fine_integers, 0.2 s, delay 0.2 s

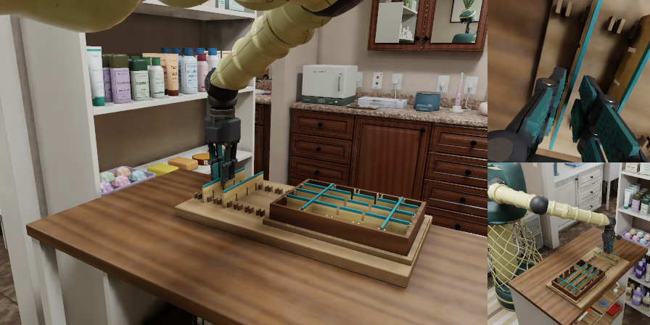R 933 -212 84, 1 0 -100, -41 -91 0, 19. Base. Camera -4 -404 396, 95 14 -28, 15 -99 1
93318,-21225,8366,-30690,6583,-129,1900,0,0,0

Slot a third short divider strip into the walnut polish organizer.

93361,-21238,6110,-30682,6590,-93,1957,0,0,-3
